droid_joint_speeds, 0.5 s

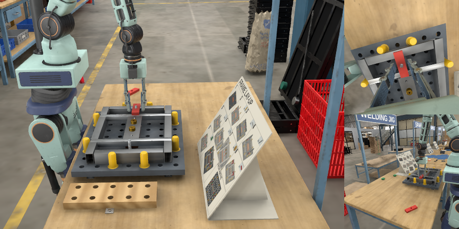R joints 15 26 -5 139 9 15 -118, 325 -104 923, 0 0 -100, 100 0 0, 41. Torso joints 450. Base. Camera 465 -1492 1523, 0 91 -42, 100 -1 -2

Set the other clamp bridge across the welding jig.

[-0.13, -0.12, -0.05, 0.04, -0.01, 0.08, 0.13, 0.65, 0.000, 0.000, 0.000, 0.000]
